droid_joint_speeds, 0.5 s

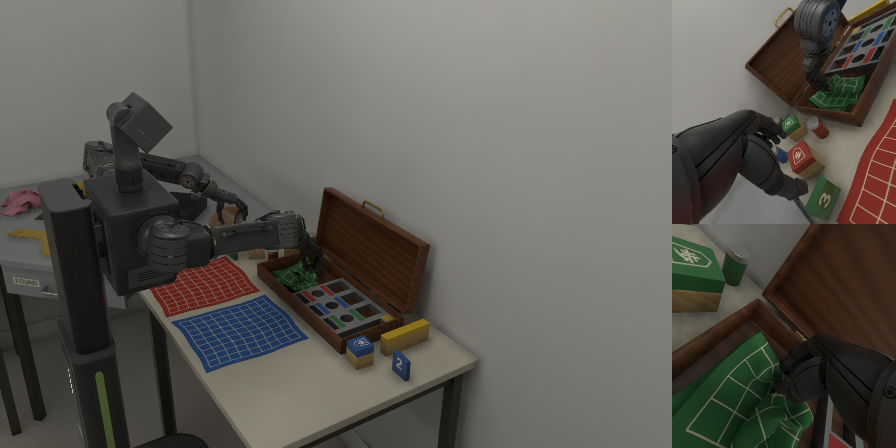R joints 83 -2 -112 60 61 -57 78, 604 72 36, -9 -1 -100, 100 2 -9, 2, tips 12 35 103, 18 49 105, 4 50 105, -10 45 103, -24 47 92. L joints 72 92 -85 128 67 -34 21, 447 309 156, 16 -8 -98, -89 41 -18, 60, tips 13 -3 104, 18 -76 105, 3 -76 105, -11 -76 102, -23 -77 91. Torso joints 716. Base. Camera -309 -1502 1048, 49 76 -42, 84 -53 2

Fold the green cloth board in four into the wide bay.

[-0.15, -0.11, 0.22, -0.40, 0.04, 0.00, -0.38, 1.00, 0.000, 0.000, 0.000, 0.000, 0.000, 0.000, 0.000, 0.000, 0.000, 0.000, 0.000, 0.000, 0.000, 0.000, 0.000, 0.00, 0.00, 0.00, 0.00, 0.00, 0.00, 0.00, 0.26, 0.000, 0.000, 0.000, 0.000, 0.000, 0.000, 0.000, 0.000, 0.000, 0.000, 0.000, 0.000, 0.000, 0.000, 0.000, -0.001, 0.000, 0.000, 0.000]
